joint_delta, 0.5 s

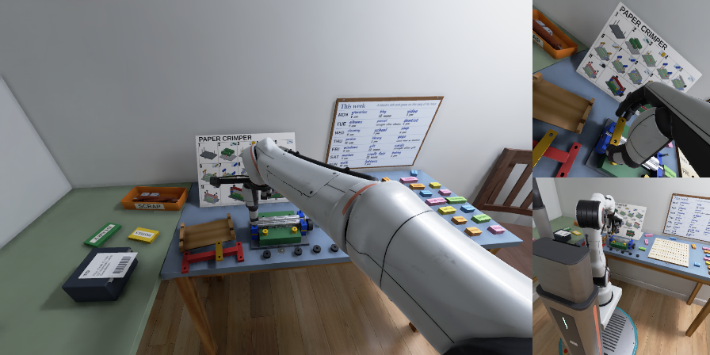R joints -17 -12 116 -26 48 12, 546 136 112, 0 1 -100, 100 1 0, 66, tips 21 21 177, 34 108 178, 9 109 178, -15 61 79, -31 60 72. Torso joints 290. Base. Camera 29 147 577, 84 -9 -54, -11 -99 0

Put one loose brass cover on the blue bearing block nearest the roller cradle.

R503498504503497498485t501512498i498494500m500493499r500501500l501500500 B500500500
